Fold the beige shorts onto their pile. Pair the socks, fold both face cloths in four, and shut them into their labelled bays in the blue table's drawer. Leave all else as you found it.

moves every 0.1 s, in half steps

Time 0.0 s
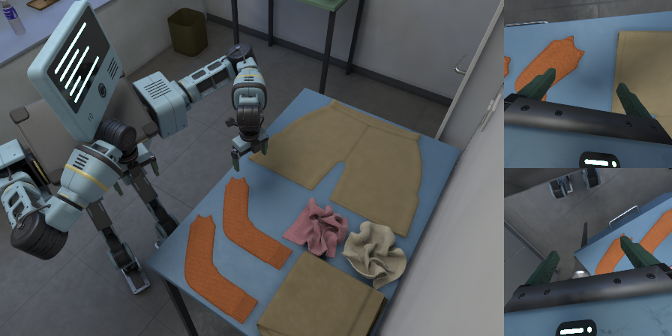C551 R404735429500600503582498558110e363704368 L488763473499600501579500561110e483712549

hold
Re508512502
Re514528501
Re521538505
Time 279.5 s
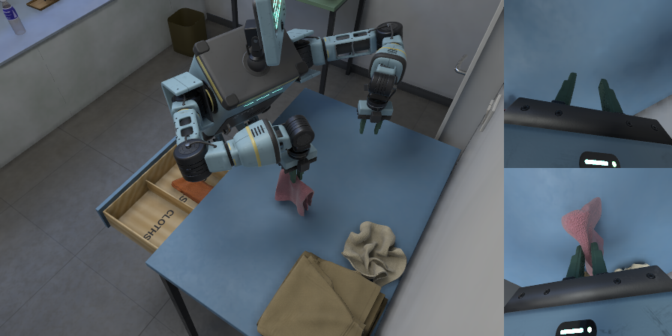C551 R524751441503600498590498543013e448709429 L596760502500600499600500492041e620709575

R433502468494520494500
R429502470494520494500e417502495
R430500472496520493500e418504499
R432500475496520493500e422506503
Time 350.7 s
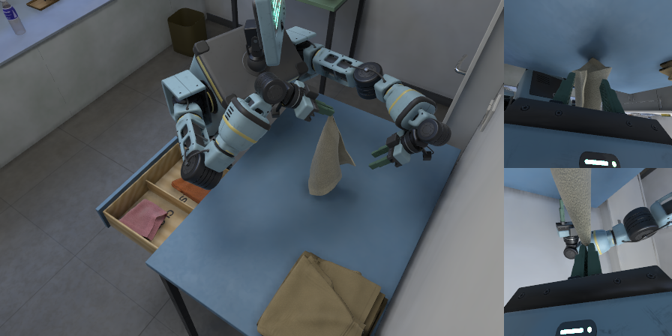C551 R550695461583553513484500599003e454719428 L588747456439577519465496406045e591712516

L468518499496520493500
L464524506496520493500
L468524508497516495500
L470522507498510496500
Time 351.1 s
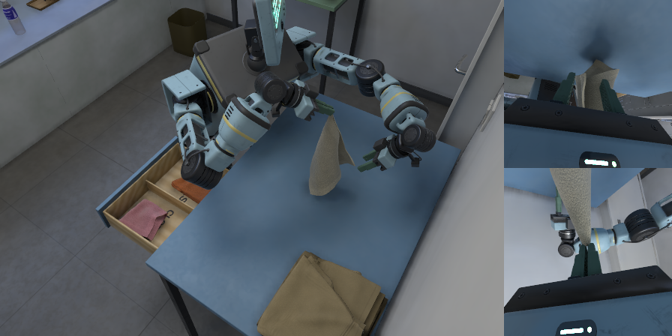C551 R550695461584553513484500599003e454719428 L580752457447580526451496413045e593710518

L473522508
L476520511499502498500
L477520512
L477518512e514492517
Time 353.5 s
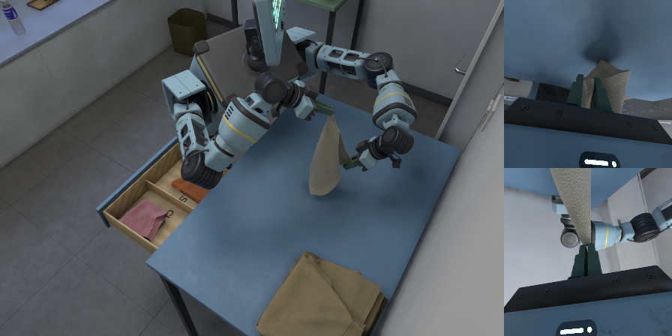C551 R550695461584553513484500599003e454719428 L571760464448581526450496414018e601709526

L500500500500500500491
hold
hold
hold
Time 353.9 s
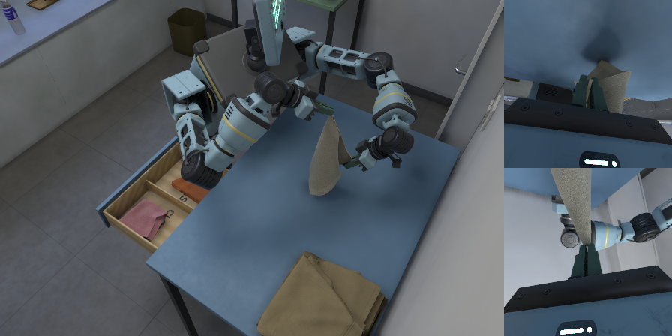C551 R550695461584553513484500599003e454719428 L571760464448581526450496414008e601709526

L500500500500500500495
hold
hold
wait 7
R496498497 L500496504499494498500
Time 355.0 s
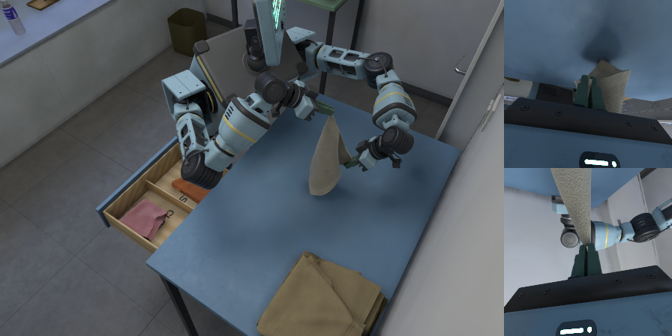C551 R550695461584553513484500599003e454719428 L570760464448581526450496413003e601709526

R494498494 L503492510498490496500
R492498493500502500500 L507486512494484494500
R491498491499504503500 L508484514493480492500
R490496490499504503500 L507480517493476492500
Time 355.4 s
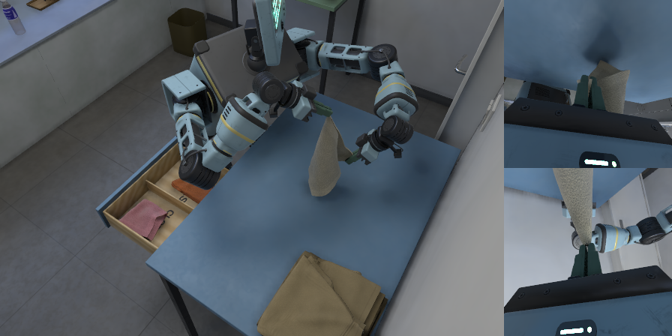C551 R548694459583554512486500599003e453719428 L572757467449585516461495408003e605706533

R489496488499504503500 L506478519493474490500e527480554
R488498486499504503500 L506476519493472490500e526482556
R486498487499504503500 L506476519493472490500
R485498485501504502500 L505474518493474490500
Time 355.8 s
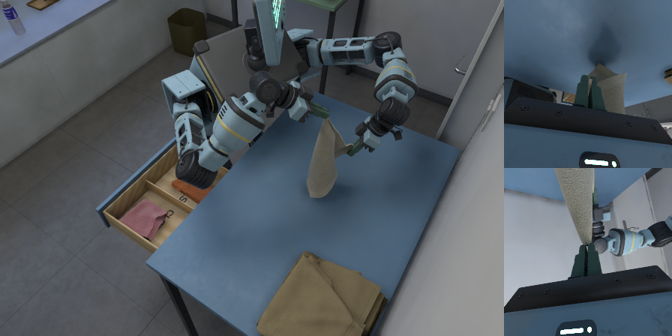C551 R545694456583556509489500599003e451717428 L573752471454589502480491402003e610701545

R488498486501504502500 L505474518494474489500e513484545
R488498486500504504500 L504472516494474489500e515494544
R488498486 L504472516493474490500e514496542
R488498486499504503500 L502470517493474490500e513498541
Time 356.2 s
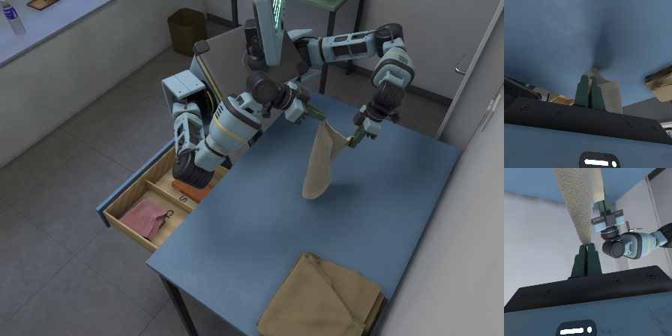C551 R542693453582557507492500600003e449717427 L574746474462592489498487401003e613699554

R488500486499504503500 L502470517493472490500e511500537
R486500487499504503500 L501470515494472489500e508500532
R488500486499504503500 L501472515494474489500e506498528
R488500486499504503500 L501472515492474489500e506502524
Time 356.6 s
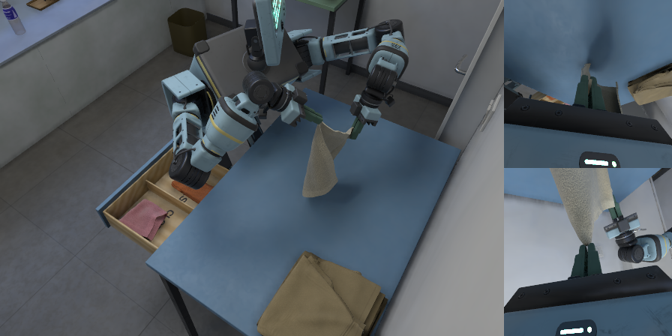C551 R540693451581559504495500600003e446716427 L574740478473594477517481403003e615699561

R488502486500504504500 L501470515492474489500e505502522
R488504486500504504500 L499470514493474490500e502498517
R488504486499504503500 L498470513493472490500e502498512
R486506487499504503500 L495470512494472489500e501498506
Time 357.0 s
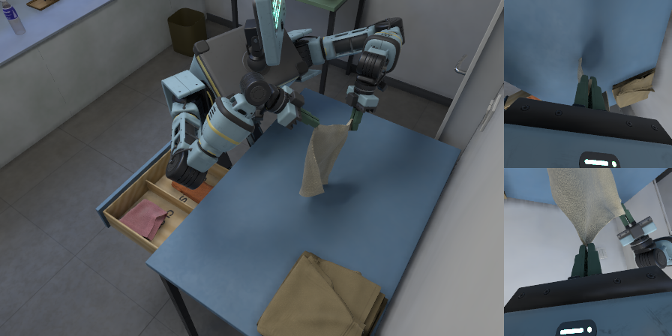C551 R537694448579561502498500600002e444716427 L574733481486594467534473410003e616699566

R486508487501504502500 L494472510494474489500e499498498
R488508486501504502500 L494472510493474490500e498498496
R488508486499504503500 L492474511493474490500e498496496
R486510487499504503500 L491474509493472490500e493490488
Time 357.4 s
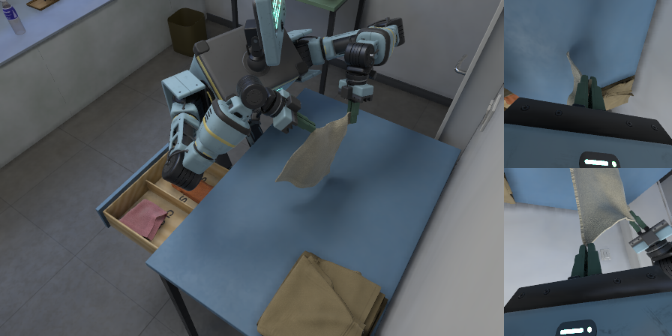C551 R534696445578562500500500600002e441717426 L573728483499592462547467418003e616698565

R486512487499504503500 L491472509493472490500e493492483
R488514486500504504500 L493474508493474490500e492492481
R488516486500504504500 L493476508493474488500e489482483
R488516486499504503500 L490474507493474488500
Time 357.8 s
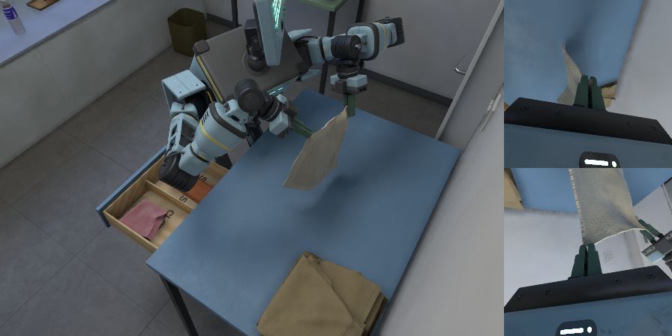C551 R532699442577564498503500600002e438718426 L571723485514590458559458431003e614696562

R486516487499504503500 L488474507493474490500
R486518487499504503500 L487476505493472490500
R488520486499504503500 L486478503493472490500
R488518486501504502500 L486480503493476490500
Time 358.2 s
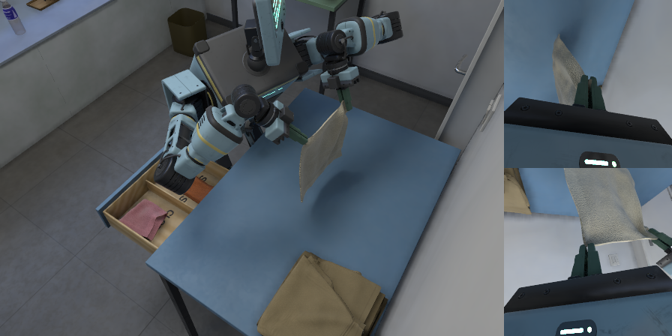C551 R528703439575566495506500600002e435720426 L568717486531585458569449448003e609688558

R490516490501504502500 L488482502495478491500
R492514493 L489484501496482493500
R494512494499502503500 L491488500497488495500
R497506495 L496494500496494497500
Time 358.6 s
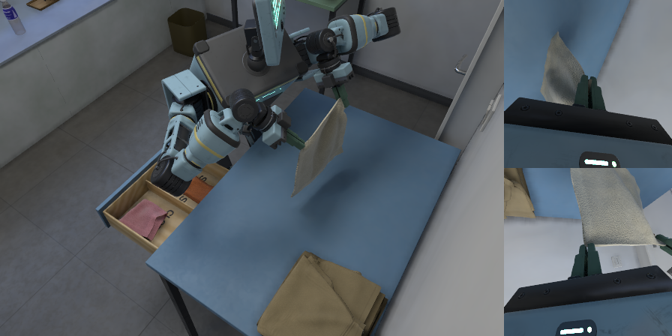C551 R527706438574567494508500600003e432722426 L566714486540582459571444457003e605683554

hold
hold
hold
hold
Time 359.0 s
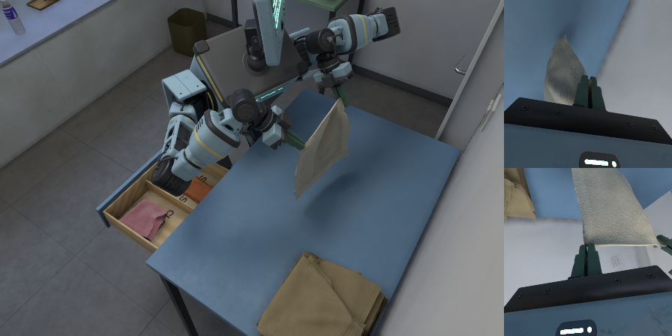C551 R527706437574567494508500600003e432722426 L566714486540582459571444458003e604683554

hold
hold
hold
hold
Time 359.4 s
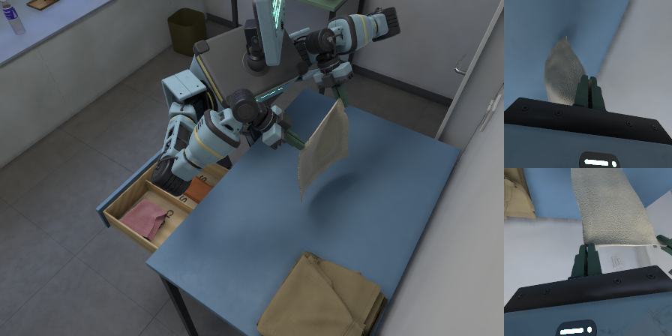C551 R527706437574567494508500600003e432722426 L566714486540582459571444458003e604683554

hold
L500500500
hold
hold
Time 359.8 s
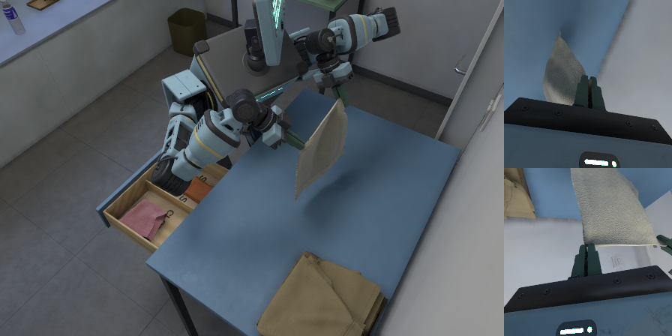C551 R527706437574567494508500600003e432722426 L566714486540582459571444458003e604683554

hold
hold
hold
hold
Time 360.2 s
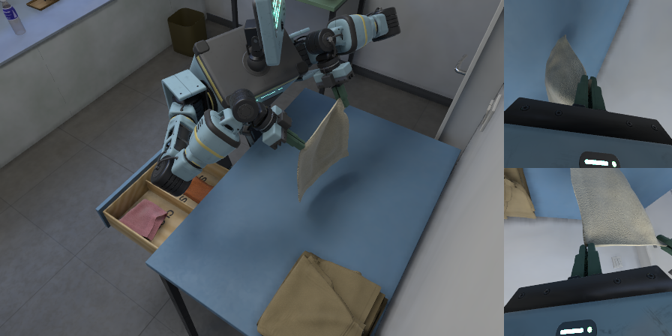C551 R527706437574567494508500600003e432722426 L566714486540582459571444458003e604683554

hold
hold
hold
hold
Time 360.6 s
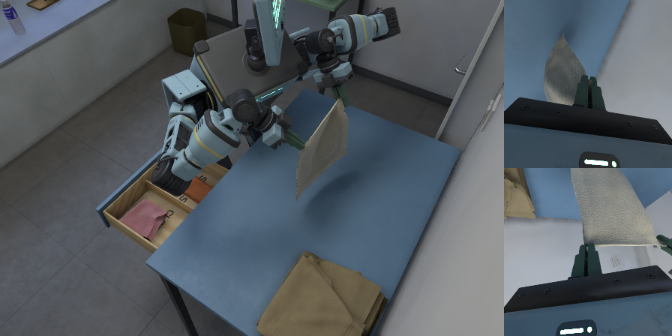C551 R527706437574567494508500600003e432722426 L566714486540582459571444458003e604683554

hold
hold
hold
hold
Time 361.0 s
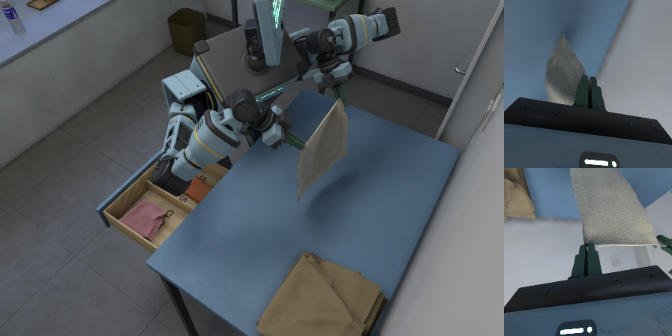C551 R527706437574567494508500600003e432722426 L566714486540582459571444458003e604683554

hold
hold
hold
hold
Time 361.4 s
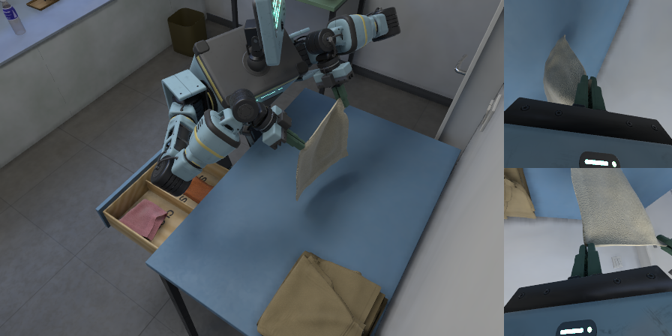C551 R527706437574567494508500600003e432722426 L566714486540582459571444458003e604683554

hold
R502506499499502503500 L502506499503498501500
R505514497500504504500 L505514497504498503500
R508522493501504506500 L509522495506500506500
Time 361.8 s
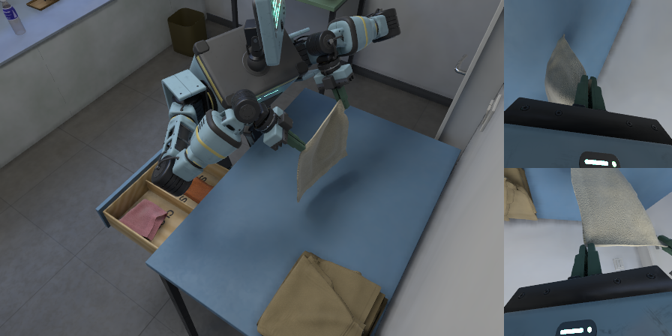C551 R527707437573568493509500600002e433722426 L566715486540583460572445458003e605683554

R511526492501504506500 L511528494507500508500
R515532490500506509500 L514534492508500507500
R517534486500506509500 L518536490508500507500e511518499
R521536484500506509500 L521538489507500510500e512520501
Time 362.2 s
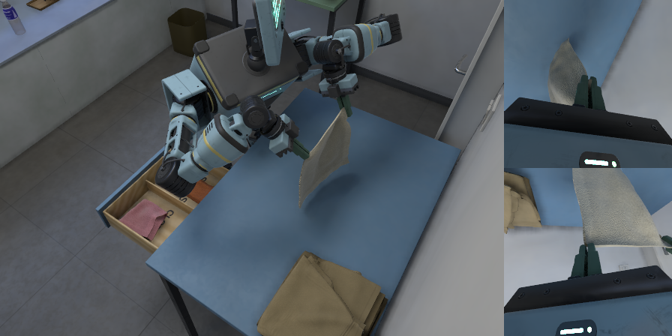C551 R531715434568573491513500599003e435723425 L570723484535587466575452454003e607688553

R523536483500506509500 L522538486507500510500
R524536482500506509500 L524538485507500510500
R526536481500506509500 L524538482507500510500
R528538480500506509500 L526538481507500508500
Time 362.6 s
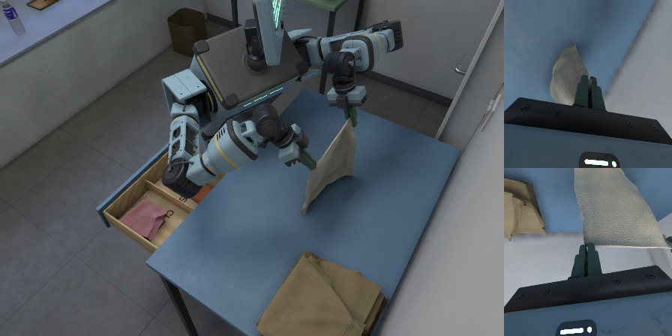C551 R537723431563577489517500598002e440725426 L575731480528591471578461452003e610693553

R528538480501506506500 L529538482506500506500
R531538481500506504500 L529538482503500505500
R530536479500508504500 L528538480
R530536479499508503500 L530538479
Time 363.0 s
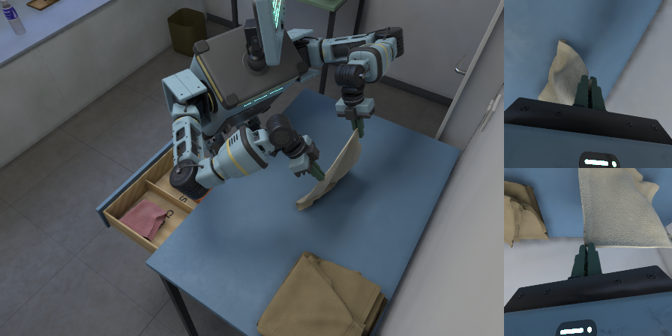C551 R543731426559580486522500598002e445727426 L581739476526593473579464451003e613699552

R531538477501508502500 L532536478
R531538477501508502500 L533536477e504514500
R532538478499508503500 L533538477e504514500
R532536478498508501500 L532536478
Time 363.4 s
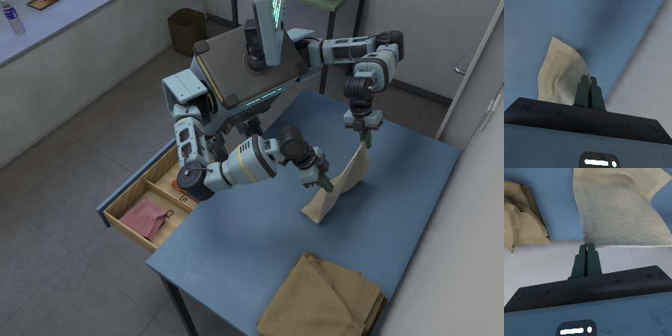C551 R550739421557581483528500596002e450730427 L588748471526593473579464451003e614703552

R532536478500508500500 L532536478
R532540476500508500500 L533540477
R535542476500506500500 L537542476
R535540476500504500500 L537542476
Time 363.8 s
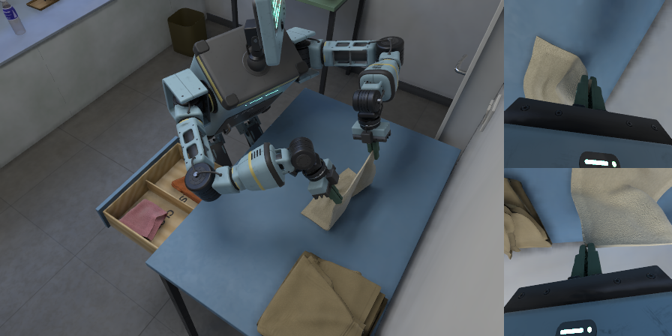C551 R557748416556581481532500595002e455733428 L595756466526593473579464451003e615709550

R533538477498504501500 L533540477
R527534479498506501500 L528532480
R519526485500506500500 L520526487499500498500
R506516494499504498500 L507516496497500495500
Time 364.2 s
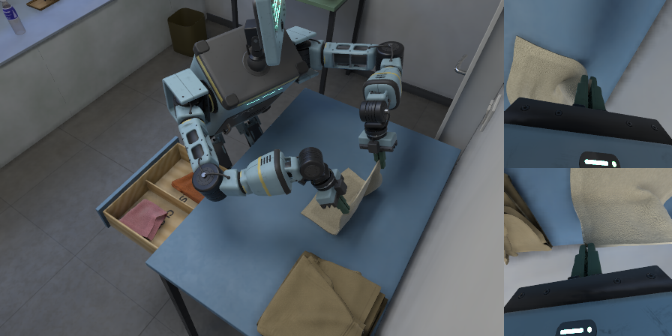C551 R562754412555581479535500594002e460736429 L601763462526592473579463451003e615713549

R494508506498500496500 L495508503493500492500
R482504512498498496500 L483502511490500490500
R473504517498496496500 L477500517489498488500
R468504522500496496500 L474502519491498487500e501492506
